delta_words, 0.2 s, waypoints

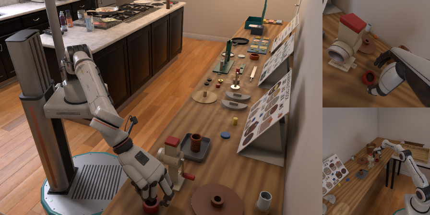R -38 713 596, 1 100 -1, 86 -1 -50, 83, tips 21 14 177, 34 118 179, 9 118 178, -14 57 94, -30 55 84. Base. Camera 789, 0 53 85, 100 0 0

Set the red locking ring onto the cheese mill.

R left 1 down 18 away 1 close 9t500505500i500496500m500495500r500500500l500501499
